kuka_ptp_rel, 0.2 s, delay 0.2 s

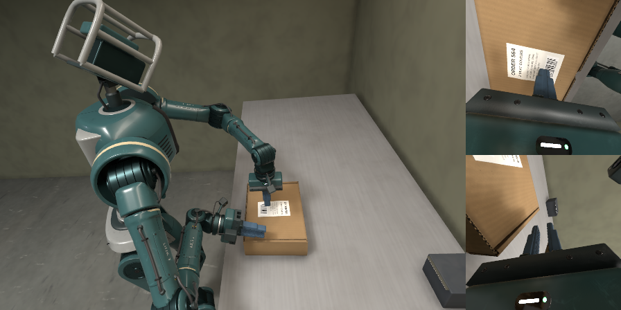R joints 7 49 -71 132 -54 -94 4, 355 -229 122, 91 -32 -26, 25 -7 97, 16. L joints 72 -3 -90 76 71 -87 -31, 424 -94 104, 2 0 -100, -94 34 -2, 0. Torso joints 455. Base. Camera 191 -812 828, 15 82 -56, 96 -25 -11

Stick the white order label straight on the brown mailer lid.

R: PTP_REL {A1 0.23, A2 5.58, A3 2.50, A4 0.95, A5 3.47, A6 3.00, A7 2.85}
L: PTP_REL {A1 -0.81, A2 0.28, A3 -0.63, A4 0.63, A5 -0.74, A6 0.58, A7 0.59}
L: GRIP(0.4)
